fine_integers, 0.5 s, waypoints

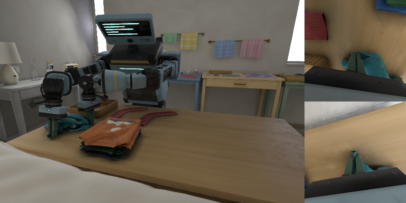R 723 -137 16, 21 0 -98, 0 -100 0, 6. L 560 -62 15, 2 -1 -100, 100 -8 2, 2. Base. Camera 1242 486 354, -92 -30 -27, -31 95 0
72274,-13739,1588,-31220,-4,-3326,616,56042,-6151,1459,22973,21180,104,195,0,0,0

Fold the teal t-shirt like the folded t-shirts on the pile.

72211,-13756,2187,-31169,-133,-3455,472,56053,-6149,2040,22956,21171,176,239,2,-2,0
